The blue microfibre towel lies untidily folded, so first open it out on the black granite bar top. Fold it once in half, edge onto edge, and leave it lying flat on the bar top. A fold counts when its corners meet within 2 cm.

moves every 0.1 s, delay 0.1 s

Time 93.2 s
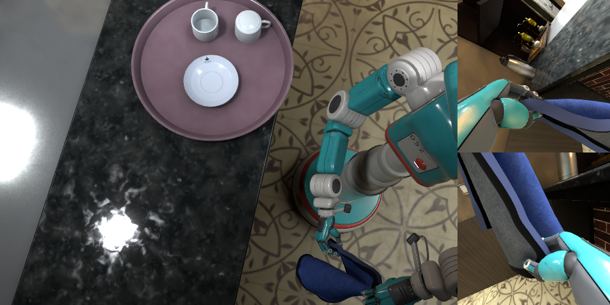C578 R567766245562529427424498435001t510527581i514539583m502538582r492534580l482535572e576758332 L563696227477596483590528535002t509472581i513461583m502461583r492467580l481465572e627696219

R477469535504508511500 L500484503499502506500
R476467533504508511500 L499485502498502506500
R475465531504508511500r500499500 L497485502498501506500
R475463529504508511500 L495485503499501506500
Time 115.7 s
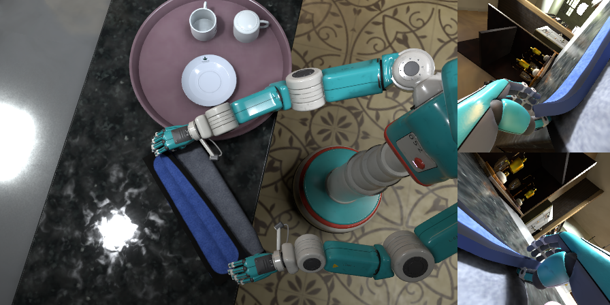C578 R462739301445581481423442474022t510515582i514547583m503547583r492547580l482547572e545725334 L505739237440579485576561520023t510485582i514453582m503453583r492454580l482453572e594725243

R502492499499500504500 L501493499499500503500m500501500
R500485497498500507500 L499486498498500506500
R499481496497500509500 L497482496498500507500
R499480496497500509500 L496480495499500507500
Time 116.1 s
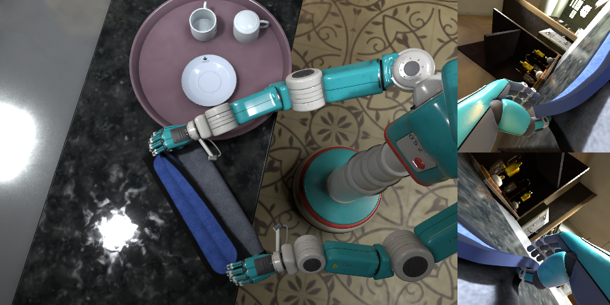C578 R461735300439577480427436475022t510515582i514547583m503547583r492547580l482548572e545724333 L503735236436575483573566519022t510485582i514453582m503453583r492453580l482452572e593724243

R499478497497500508500 L497478496499500507500
R501476499498500507500 L499476498498500506500
R509475503499500502500 L507475503499500502500
R517476508501500496500 L517476509501500497500e507489485
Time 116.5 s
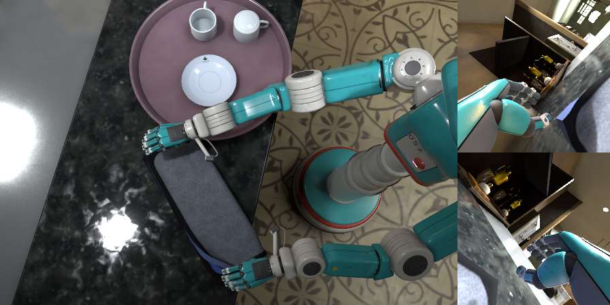C578 R459726299432569477434428478022t510515582i514547583m503547583r492547580l482548572e544722332 L501726234430569482567572517022t510485582i514453582m503454583r492453580l482452572e592721244

R527485515503500490500 L527485515503500490500
R534496518505500485500 L533497519504500484500
R534505511506500484500 L529506521505500483500
R531510500506500484500 L522511519505500483500
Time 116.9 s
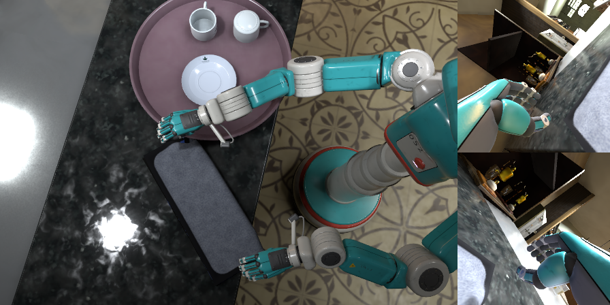C578 R470722305444581481424441474022t510515582i514547583m503547583r492547580l482548572e545725342 L512722241442580485578560520022t510485582i514453582m503454583r492453580l482452572e596718236

R529512494506500484500 L518513517504500483500
R527512493505500484500 L516512516504500484500
R519507496503500490500 L512507511503500490500
hold
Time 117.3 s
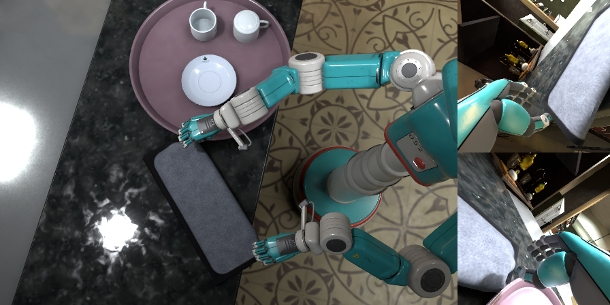C578 R481728303463592487413461471022t510515582i514547583m503547583r492547580l482548572e546727344 L519727248462592490589539523022t510485582i514453582m503454583r492453580l482452572e597717236

hold
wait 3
L501500499
L500500499
L501499500
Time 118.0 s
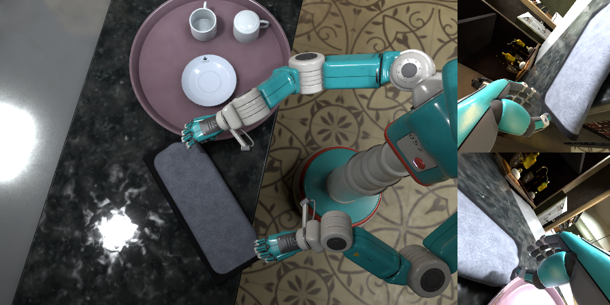C578 R482728303464593488412462470022t510515582i514547583m503547583r492547580l482548572e546727344 L519728249464593491590538523022t510485582i514453582m503454583r492453580l482452572e596717236

hold
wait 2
Lt508497501i500494501m500497501
Lt524485496i501480499m500488502r500493501l499497500
Lt533472487i502465491m500466499r499478500l497490499
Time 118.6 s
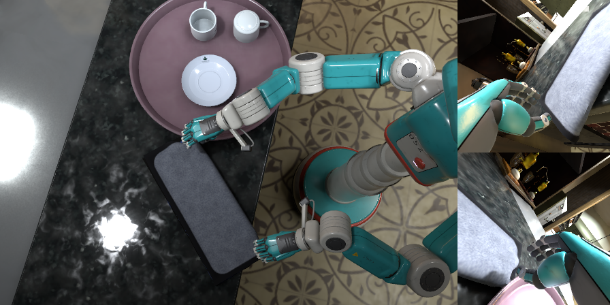C578 R482728303464593488412462470022t510515582i514547583m503547583r492547580l482548572e546727344 L519728249464593491590538523023t511485582i514452583m503453583r492453580l482452572e596717236

Lt527461476i503461483m500455490r498465494l494478493
Lt506458470i503472484m500462486r497463487l493472486
Li502486489l495478486
Lt491484487i501495494m500492494
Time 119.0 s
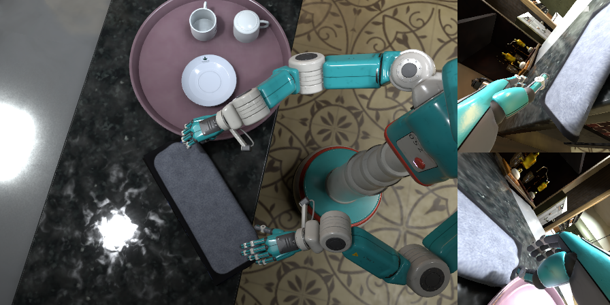C578 R482728303464593488412462470022t510515582i514547583m503547583r492547580l482548572e546727344 L519728249464593491590538523028t547448562i517411570m502410577r490420576l477432567e596717236

Lt495494495m500494494r499494495l499495495
Lt497498499r500496496
Rt508503501i500506500m500503501 Lt498499500i500499499r500496496
Rt525515496i501517499m500512502r500507501l499502500
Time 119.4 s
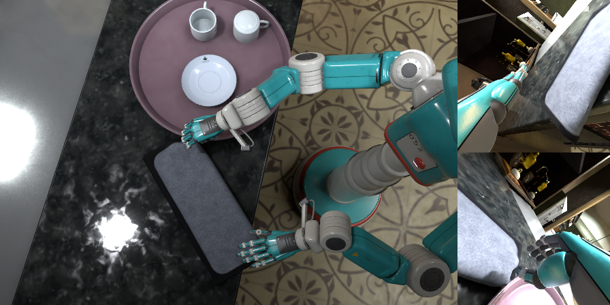C578 R482728303464593488412462470022t510515582i514547583m503547583r492547580l482548572e546727344 L519728249464593491590538523019t538432549i518406564m502400569r488407567l474419557e596717236

Rt534528487i503536491m500534499r499524500l496511498
Rt528539475i503538485m500543491r498537493l493522493
Rt506542470i502528485m500537487r497536487l493527487
Rm500521488r498526485l495522486
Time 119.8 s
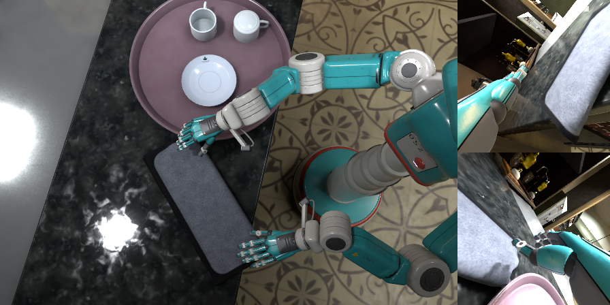C578 R482728303464593488412462470029t544538572i516579577m503576583r491569581l479558571e546727344 L519728249464593491590538523019t537431549i518405564m502399567r488404564l474419556e596717236

Rt491515488i501505495m500511491r499513489
Rt494505497i501504496m500506494r499506494
R503501500501500499500t496502499l500502498 L502502501
R510515499502501496500r500502498 L503515506501504496500
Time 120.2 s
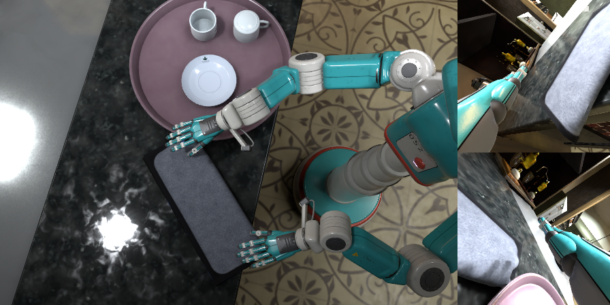C578 R482728303464593488412462470018t539567549i518593566m503599570r489594566l474580557e546727344 L519728249464593491590538523019t537431549i518405564m502399567r488404564l474419556e596717236

R517531499503502492500i500501499m500501499r500501499 L505531512502507491500
R517538499503503490500 L506538511502507490500
R513536499503503490500 L506537507502504491500
R508529499 L505530503501502494500
